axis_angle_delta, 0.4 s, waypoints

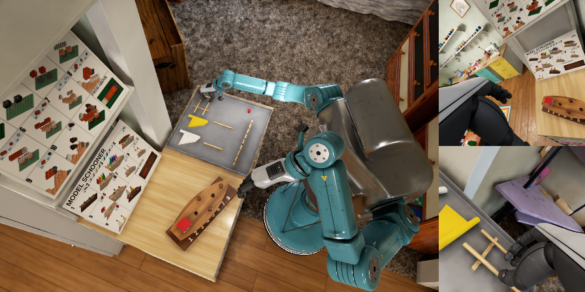R 450 -636 57, 1 0 -100, 80 -60 1, 17, tips 15 30 124, 21 62 126, 4 63 125. L 448 71 571, 0 0 -100, -100 0 0, 96, tips 15 12 123, 21 -106 124, 4 -106 125. Base. Camera 622 282 1273, -12 -45 -88, -97 26 0

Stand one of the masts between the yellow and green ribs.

right position: -0.2 0.2 -3.5; rotation: -0.19 0.61 -0.77 0.7; gripper: 1.7; thumb: 0.0 0.0 0.0; index: 0.0 0.0 0.0; middle: 0.0 0.0 0.0
